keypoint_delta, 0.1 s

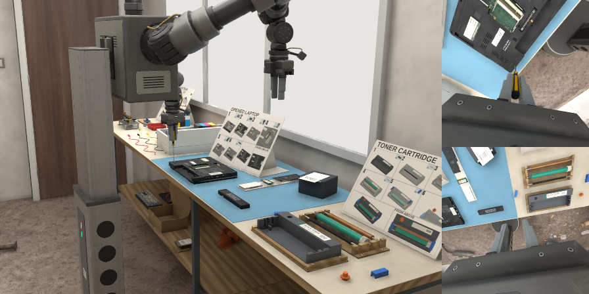R 195 216 1612, 0 100 0, 48 0 -88, 30. L -226 498 2199, 0 100 0, -65 0 -76, 14. Base. Camera 1457, 0 24 97, 100 0 0

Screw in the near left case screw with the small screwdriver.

R500500500 L500500498518500506481500495 B500500500
